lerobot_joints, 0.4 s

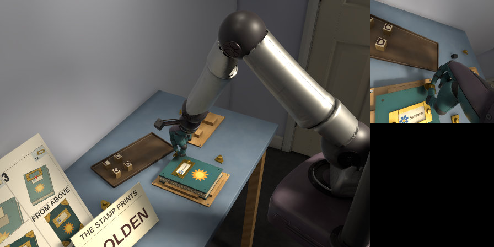R joints -32 48 -24 107 13 5 27, 549 80 42, -13 8 -99, 92 -35 -15, 2, tips 17 34 106, 19 58 108, 7 44 66, -10 42 59, -21 41 53. Torso joints 708. Base. Camera -198 748 887, 59 -55 -58, -68 -73 0
{"j1.pos": -31.7, "j2.pos": 47.8, "j3.pos": -24.0, "j4.pos": 106.7, "j5.pos": 12.9, "j6.pos": 4.8, "j7.pos": 27.4, "grip.pos": 2, "thumb_x.pos": 17.4, "thumb_y.pos": 33.7, "thumb_z.pos": 106.4, "index_x.pos": 18.6, "index_y.pos": 57.7, "index_z.pos": 108.3, "middle_x.pos": 6.6, "middle_y.pos": 44.1, "middle_z.pos": 66.0, "ring_x.pos": -9.7, "ring_y.pos": 41.6, "ring_z.pos": 58.7, "little_x.pos": -21.1, "little_y.pos": 40.6, "little_z.pos": 53.3, "t1.pos": 708.1, "forward.pos": 0.0, "left.pos": 0.0, "turn_left.pos": 0.0}

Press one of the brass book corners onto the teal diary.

{"j1.pos": -41.4, "j2.pos": 51.1, "j3.pos": -31.5, "j4.pos": 111.0, "j5.pos": 16.1, "j6.pos": -4.2, "j7.pos": 31.0, "grip.pos": 0, "thumb_x.pos": 17.5, "thumb_y.pos": 36.8, "thumb_z.pos": 105.3, "index_x.pos": 19.6, "index_y.pos": 53.7, "index_z.pos": 105.4, "middle_x.pos": 6.6, "middle_y.pos": 44.1, "middle_z.pos": 65.2, "ring_x.pos": -9.8, "ring_y.pos": 41.6, "ring_z.pos": 58.7, "little_x.pos": -20.7, "little_y.pos": 40.6, "little_z.pos": 53.4, "t1.pos": 708.0, "forward.pos": -0.1, "left.pos": 0.0, "turn_left.pos": 0.0}
